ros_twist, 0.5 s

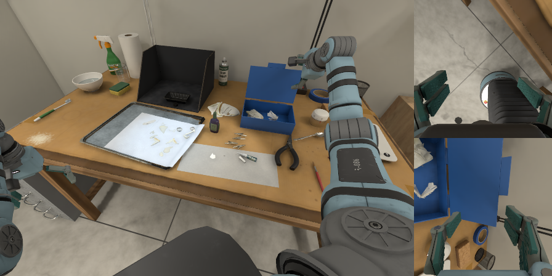R 494 -687 199, 65 -43 -63, 47 -42 77, 82. L 552 212 38, 0 0 -100, 0 -100 0, 120. Camera 92 -42 495, 63 -37 -68, -51 -86 0

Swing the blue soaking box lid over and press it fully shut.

right_twist: {linear: {x: -0.005, y: -0.013, z: -0.007}, angular: {x: -0.14, y: 0.02, z: 0.06}}
right_gripper: {position: 0.082}
left_twist: {linear: {x: 0.000, y: 0.000, z: 0.000}, angular: {x: 0.00, y: 0.00, z: 0.00}}
left_gripper: {position: 0.120}
